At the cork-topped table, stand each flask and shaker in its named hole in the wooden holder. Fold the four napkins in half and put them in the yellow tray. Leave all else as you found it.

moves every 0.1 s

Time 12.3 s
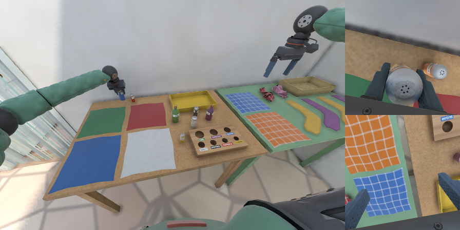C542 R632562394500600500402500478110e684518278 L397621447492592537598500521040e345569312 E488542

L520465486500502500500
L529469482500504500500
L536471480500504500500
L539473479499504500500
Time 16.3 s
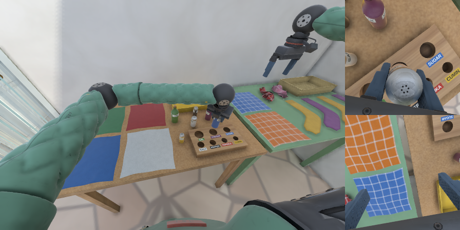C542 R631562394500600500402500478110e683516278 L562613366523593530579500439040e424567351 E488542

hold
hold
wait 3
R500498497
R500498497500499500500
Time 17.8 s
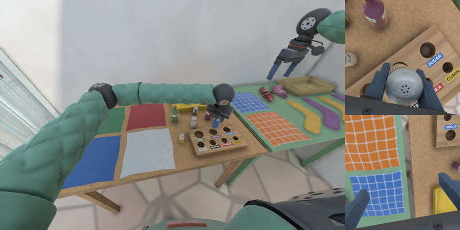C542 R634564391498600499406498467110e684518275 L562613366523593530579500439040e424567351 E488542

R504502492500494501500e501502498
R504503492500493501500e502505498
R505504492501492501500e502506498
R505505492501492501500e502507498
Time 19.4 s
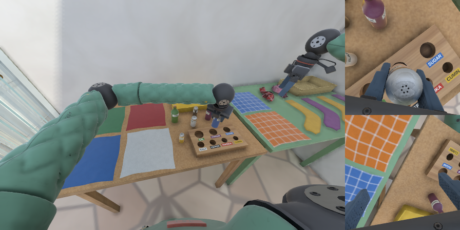C542 R639578381487599499441491420110e689527262 L562613366523593530579500439040e424567351 E488542

R498509493501488503500e503519503
R497509494502488503500e502516504
R496509495502488502500e502516504
R495508495502489502500e502517504
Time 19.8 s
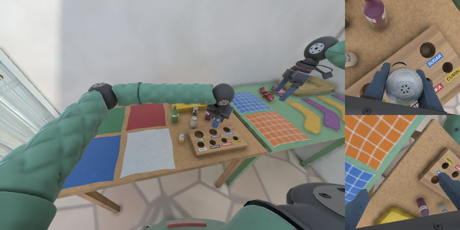C542 R638584379483599498457491410110e690532260 L562613366523593530579500439040e424567352 E488542

R494508495502488503500e501516506
R495508495502488503500e501514505
R495508495502489503500e501514505
R494507496502490502500e501513505
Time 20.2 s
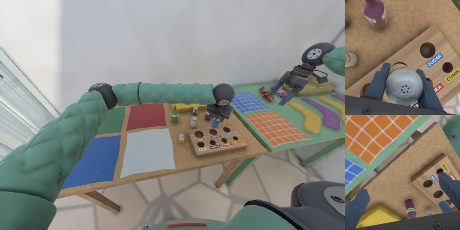C542 R636588377479598498473492404110e690537259 L562613366523593530579500439040e424567351 E488542

R493507496502489502500e500513508
R493507496502489502500e500511507
R494506497502490502500e500510507
R494506497502491502500e500511507
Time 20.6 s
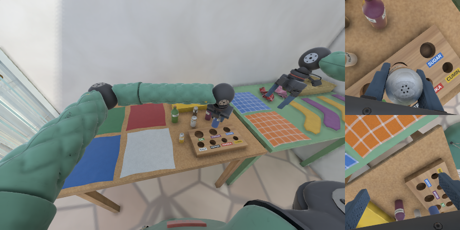C542 R634591376477597497488494401110e691540259 L562613366523593530579500439040e424567351 E488542

R493505497502491502500e500510507
R493504497502491502500e500510507
R494503498502492502500e500510507
R495503498501493502500e500509507
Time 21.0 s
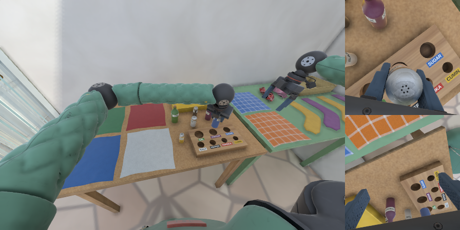C542 R631594376474596496502497400110e691544260 L562613366523593530579500439040e424567351 E488542

R495503498501494502500e500506506
R495503498501494501500e500505506
R495502498502494501500e499505508
R495502498501495501500e499504508
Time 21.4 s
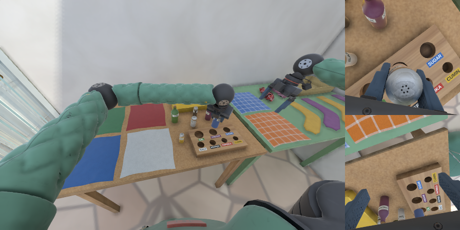C542 R629596376472596495511499401110e691546260 L562613366523593530579500439040e424567351 E488542

R496500498501497501500e499505508
R497500498501497501500
R497499499 L500498498
R498499499501498500500
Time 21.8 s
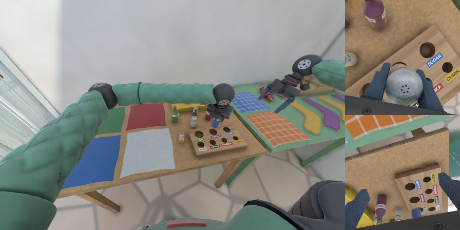C542 R628597375471596495515500401110e691547260 L563613366523593530579500439040e424567351 E488542

hold
hold
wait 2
R499498498
R499497497
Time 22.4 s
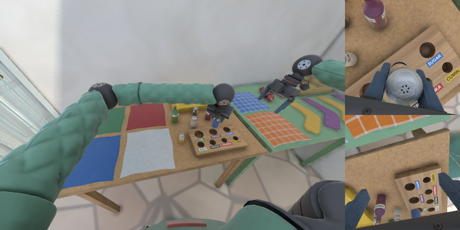C542 R628597375471596495516500401110e691547260 L562613366523593530579500439040e424567351 E488542

R499496497
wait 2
L499498499
hold
L502498499
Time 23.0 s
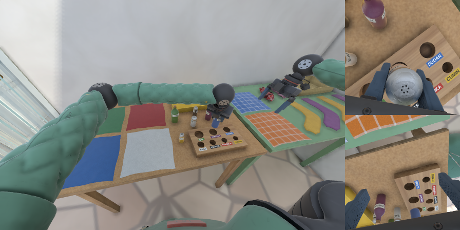C542 R628596375471596495516500401110e691547260 L563613366523593530579500439040e424567351 E488542

L505498499
L510499500
L515500501500501500500
L521500502
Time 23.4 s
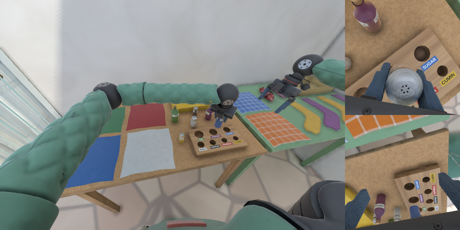C542 R628596375471596495516500401110e691547260 L568614367523593529579500438040e428567352 E488542

L525500502e529508500
L528501502e532506500
L530502502e534506499
L527504502e531505499
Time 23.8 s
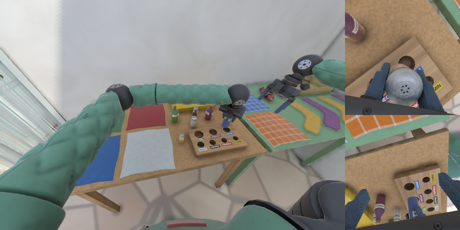C542 R628597375471596495516500401110e691547260 L581616368523593529579500438040e440569352 E488542

L520508501
L510512500
L503513500
L500512499
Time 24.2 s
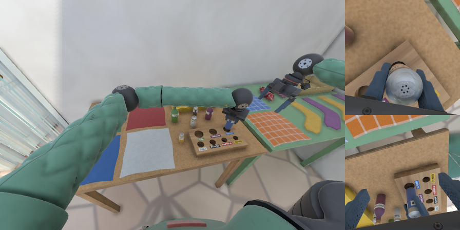C542 R628596375471596495516500401110e691547260 L585621369523593530579500439040e446570352 E488542

L499508499
L499503499
hold
hold
hold
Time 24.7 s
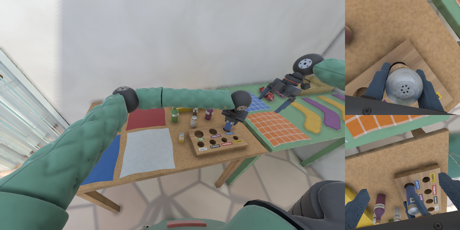C542 R628596375471596495516500401110e691547260 L585623369523593530579500438040e446571351 E488542

hold
L500500499499500499500
L500502500
L500502500
L499502499
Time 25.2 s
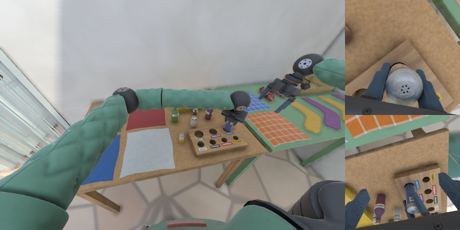C542 R628596375471596495516500401110e691547260 L585624370524593529579499439040e446572351 E488542

L499502498
L499502499
L499501499
L499502499
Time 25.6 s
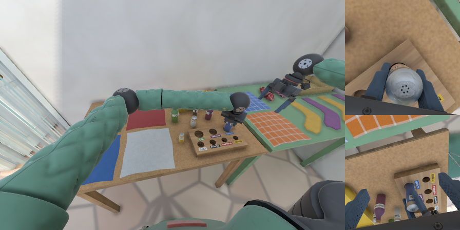C542 R628596375471596495516500401110e691547260 L585626370524593529579499438040e446573351 E488542

L499502499
L499502499
L499501498
L499501498
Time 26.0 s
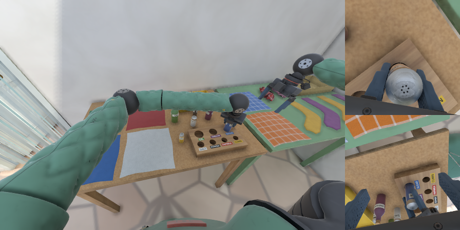C542 R628596375471596495516500401110e691547260 L585628370524593529579499438040e446574351 E488542

L500501499
L500502499
L499502499
L499501499
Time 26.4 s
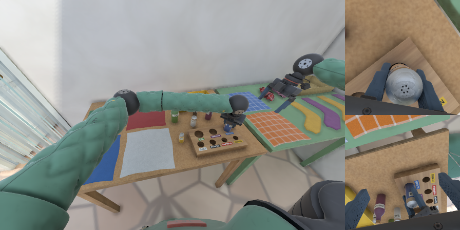C542 R628596375471596495516500401110e691547260 L585629370524593529579499438040e446575351 E488542

L499501499
L499502498
L499502498
L499502499e506507498
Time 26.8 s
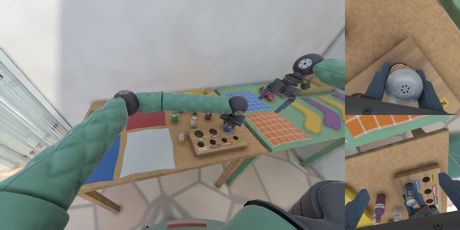C542 R628596375471596495516500401110e691547260 L585631370524593529579499438040e446575351 E488542

L499503499e506508498
L500498499e505500500
Le505500500
hold
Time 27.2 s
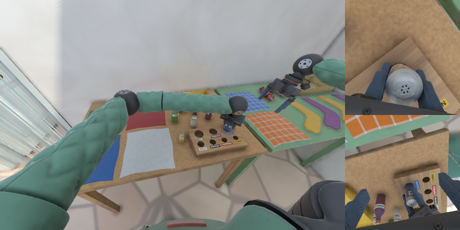C542 R628596375471596495516500401110e691547260 L585631370524593529579499438040e446575351 E488542

hold
hold
hold
L499498498500500500514
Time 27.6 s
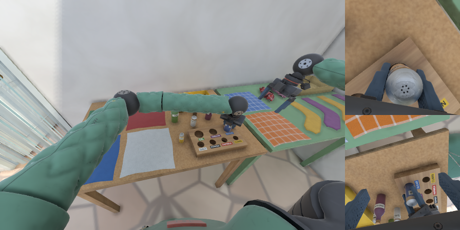C542 R628596375471596495516500401110e691547260 L585631370524593529579499438040e446575351 E488542

hold
hold
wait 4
L500499499
hold
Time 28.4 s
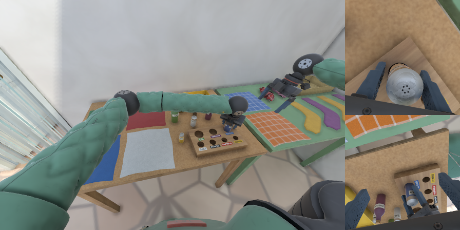C542 R628596375471596495516500401110e691547260 L585631370524593529579499438054e446575351 E488542

hold
L499498499
hold
hold
L498498499
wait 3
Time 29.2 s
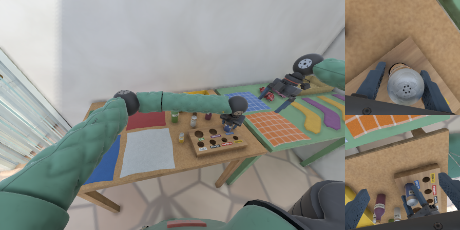C542 R628596375471596495516500401110e691547260 L585631370524593529579499438054e446575351 E488542

L499494498
L498488498
L498481497
L497475497
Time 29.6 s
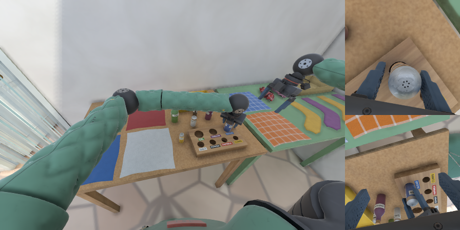C542 R628596375471596495516500401110e691547260 L585626369524593529579499438054e445573351 E488542

L496467496
L492462496e499485502
L484462498e491486502
L474469500500498500500e482487502
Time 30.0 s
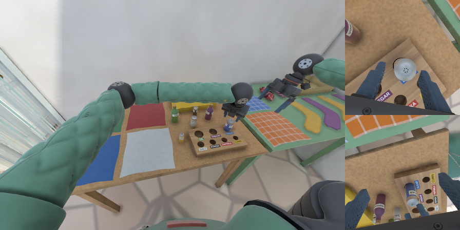C542 R628596375471596495516500401110e691547260 L581612368524593529579499438054e441565352 E488542

L464476504500496500500e474491501
L457483506500496501500e468495500
Re499500505 L453485507501496501500e464496498
L452487507501496500500
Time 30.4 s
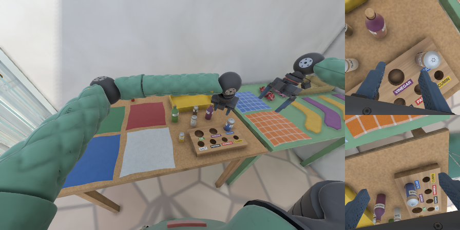C542 R628595375471596495516500401110e691547260 L564603371521593531582500443054e426560352 E488542

L452488508500495500500
L452490509500495500500
L453490511500495500500
L453492513500494501500
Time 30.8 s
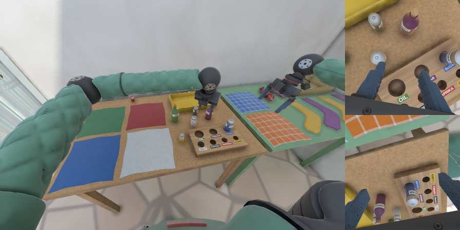C542 R628596375471596495516500401110e691547260 L543599375520592533586500449054e407559349 E488542

L453494516500493501500
L454496517500492500500e468504490
L453497519500492500500e469506489
L453498521500492500500
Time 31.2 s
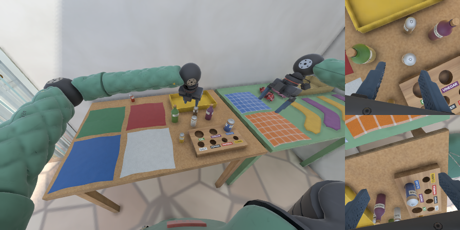C542 R628596375471596495516500401110e691547260 L523598383515593535591500459054e390559344 E488542

L454498521500492500500
L454499520500492500500
L455498520500492500500
L454498521500491500500
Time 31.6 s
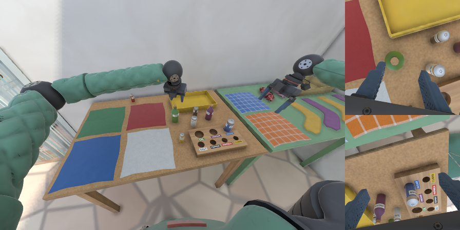C542 R629596375471596495516500401110e692547260 L503598393511593536596500471054e376559337 E488542

L456498520500492500500
L456498519500492501500
L456499519500492501500
L455499520501492500500
